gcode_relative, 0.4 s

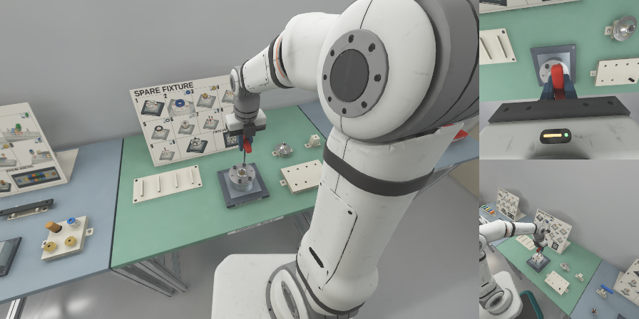R 458 131 1025, -1 0 -100, 29 -96 -1, 17. Camera 1 150 1489, 65 0 -76, 0 -100 0

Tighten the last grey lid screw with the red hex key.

G91 G1 X-1.3 Y0.8 Z0.0 A0.5 B-0.3 C51.2 S0.5
